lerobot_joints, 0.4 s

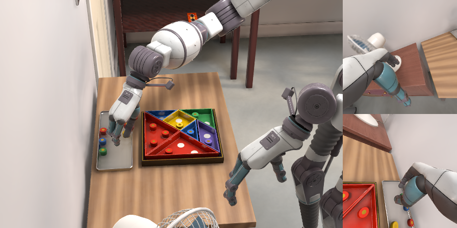R joints 41 33 -40 87 38 -55 -2, 765 -183 81, 14 -8 -99, 84 54 8, 16, tips 21 32 153, 23 84 155, 9 54 93. L joints 34 61 -32 123 41 -75 45, 590 317 247, 0 0 -100, -100 0 0, 119, tips 21 13 152, 30 -130 154, 6 -130 154. Torso joints 569. Base. Camera 1117 1041 1132, -31 -73 -61, -91 40 -1
{"right_j1.pos": 40.5, "right_j2.pos": 32.7, "right_j3.pos": -39.7, "right_j4.pos": 87.4, "right_j5.pos": 38.1, "right_j6.pos": -54.8, "right_j7.pos": -2.1, "right_grip.pos": 14, "right_thumb_x.pos": 21.2, "right_thumb_y.pos": 32.4, "right_thumb_z.pos": 153.4, "right_index_x.pos": 23.0, "right_index_y.pos": 83.8, "right_index_z.pos": 155.1, "right_middle_x.pos": 8.7, "right_middle_y.pos": 54.0, "right_middle_z.pos": 92.6, "left_j1.pos": 33.6, "left_j2.pos": 61.0, "left_j3.pos": -32.1, "left_j4.pos": 122.6, "left_j5.pos": 41.1, "left_j6.pos": -75.4, "left_j7.pos": 45.4, "left_grip.pos": 100, "left_thumb_x.pos": 21.4, "left_thumb_y.pos": 13.5, "left_thumb_z.pos": 151.9, "left_index_x.pos": 29.9, "left_index_y.pos": -129.6, "left_index_z.pos": 153.6, "left_middle_x.pos": 5.8, "left_middle_y.pos": -130.1, "left_middle_z.pos": 154.5, "t1.pos": 568.7, "forward.pos": 0.0, "left.pos": 0.0, "turn_left.pos": 0.0}

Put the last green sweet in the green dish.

{"right_j1.pos": 47.7, "right_j2.pos": 31.6, "right_j3.pos": -43.6, "right_j4.pos": 72.6, "right_j5.pos": 55.4, "right_j6.pos": -49.4, "right_j7.pos": -28.5, "right_grip.pos": 14, "right_thumb_x.pos": 21.1, "right_thumb_y.pos": 32.5, "right_thumb_z.pos": 153.4, "right_index_x.pos": 22.9, "right_index_y.pos": 83.7, "right_index_z.pos": 155.1, "right_middle_x.pos": 8.7, "right_middle_y.pos": 54.6, "right_middle_z.pos": 91.9, "left_j1.pos": 33.5, "left_j2.pos": 61.1, "left_j3.pos": -32.1, "left_j4.pos": 122.7, "left_j5.pos": 41.1, "left_j6.pos": -75.3, "left_j7.pos": 45.4, "left_grip.pos": 100, "left_thumb_x.pos": 21.3, "left_thumb_y.pos": 13.5, "left_thumb_z.pos": 151.9, "left_index_x.pos": 30.0, "left_index_y.pos": -129.5, "left_index_z.pos": 153.6, "left_middle_x.pos": 5.8, "left_middle_y.pos": -130.0, "left_middle_z.pos": 154.5, "t1.pos": 568.6, "forward.pos": 0.1, "left.pos": -0.1, "turn_left.pos": 0.0}
